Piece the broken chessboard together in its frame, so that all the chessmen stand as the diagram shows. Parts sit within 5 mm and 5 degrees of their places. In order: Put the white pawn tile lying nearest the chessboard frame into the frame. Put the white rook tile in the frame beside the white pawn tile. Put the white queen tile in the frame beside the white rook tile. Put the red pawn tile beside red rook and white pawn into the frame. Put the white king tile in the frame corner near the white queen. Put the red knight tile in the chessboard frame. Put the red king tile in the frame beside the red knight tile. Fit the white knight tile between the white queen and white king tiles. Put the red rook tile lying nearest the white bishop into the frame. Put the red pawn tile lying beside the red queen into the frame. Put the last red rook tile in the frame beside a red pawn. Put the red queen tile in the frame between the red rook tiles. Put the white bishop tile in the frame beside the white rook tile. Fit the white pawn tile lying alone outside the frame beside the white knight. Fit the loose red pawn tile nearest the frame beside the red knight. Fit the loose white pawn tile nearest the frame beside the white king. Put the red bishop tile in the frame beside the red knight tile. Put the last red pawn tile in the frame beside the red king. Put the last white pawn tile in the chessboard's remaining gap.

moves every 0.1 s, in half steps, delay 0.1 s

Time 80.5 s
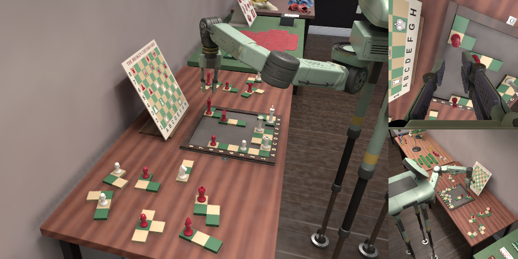C532 R514643559499600500599501510030e567594484

R469498378500452500500
R469500375500452500500
R469502375500452500500
R469502375500452500500
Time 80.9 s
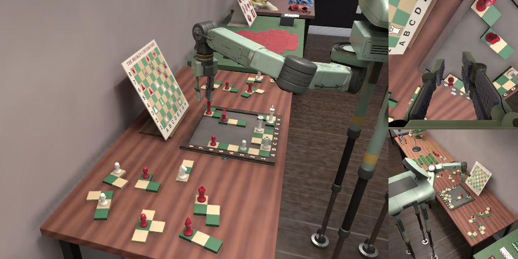C532 R507642533500600501590500544030e577594473

R468500376499452501500
R468500376497452500500
R469504378499452499500
R471510376500452500500
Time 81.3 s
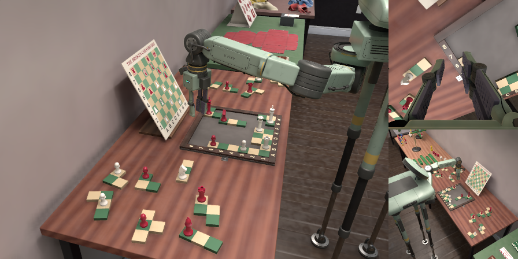C532 R501643506500600500569500573030e582594468

R469526375499452501500
R471546379499454501500
R471564385499456501500
R474568399499460501500
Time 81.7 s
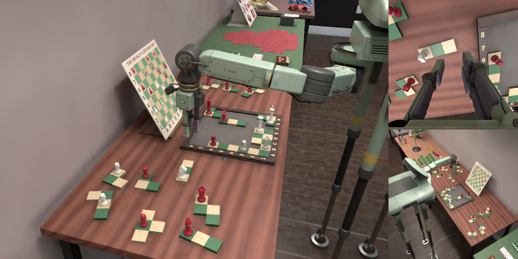C532 R494650479500600501538499592030e583599465

R481554427497472500500
R489536456497482500500
R492516485
R497506497
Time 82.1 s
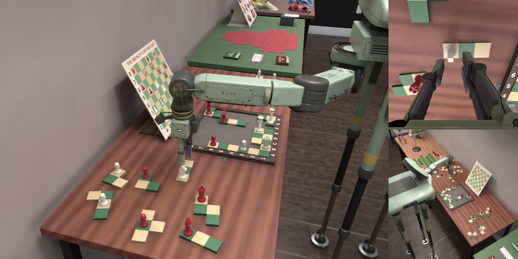C532 R491660465500600500520500598030e581604466

R499500501500500500500
hold
R499500501
hold
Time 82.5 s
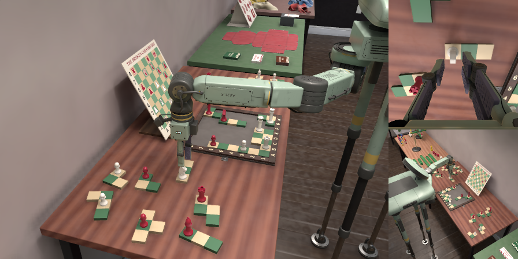C532 R491660465500600500520500598030e581604466

R500506500
R500518500
R499530499
R497540500
R499538501500500500491
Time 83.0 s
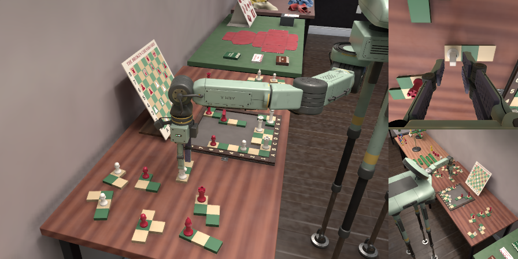C532 R491665465500600500520500598030e581607466

R500530500
R500518500
R500508500
R500502500
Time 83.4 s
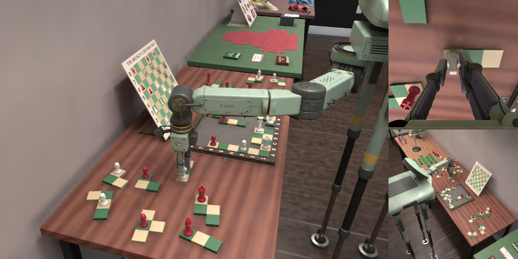C532 R491670465500600500520500598021e581609465

R500500500500500500479
hold
hold
hold
